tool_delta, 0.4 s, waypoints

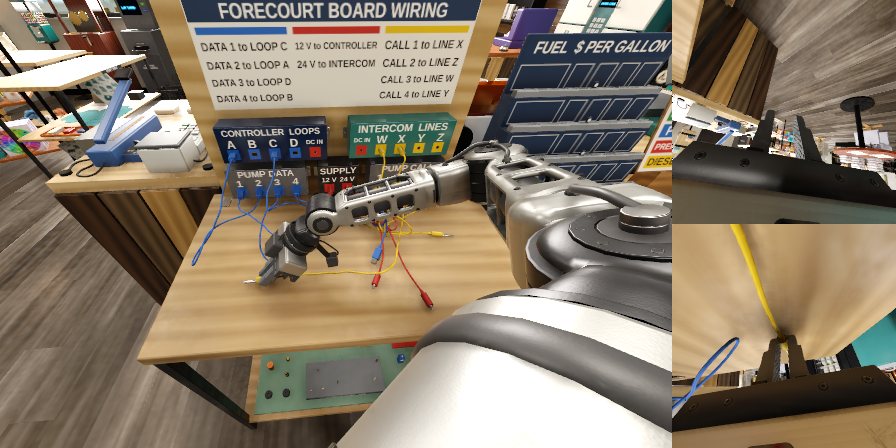R -156 451 313, -63 77 -11, 18 1 -98, 12. L -512 231 17, -41 76 50, -77 0 -64, 27. Base. Head -40 43. Camera 473, 0 68 73, 100 0 0

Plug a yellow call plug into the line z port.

R490516357513507518488 L500500500 B500500500 E500500
